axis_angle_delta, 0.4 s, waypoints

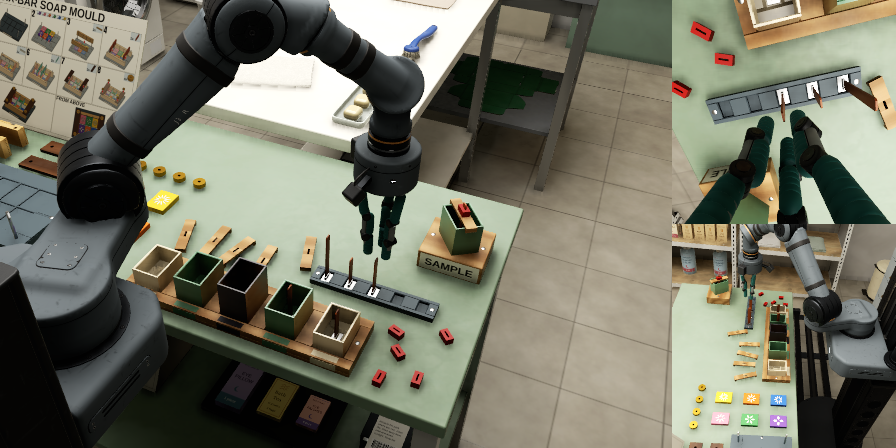R 481 -259 111, 0 0 -100, -52 86 0, 21. Base. Camera -326 -527 847, 71 31 -63, 42 -91 3

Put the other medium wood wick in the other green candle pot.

position: -0.1 0.0 -3.2; rotation: -0.11 -0.60 0.79 0.6
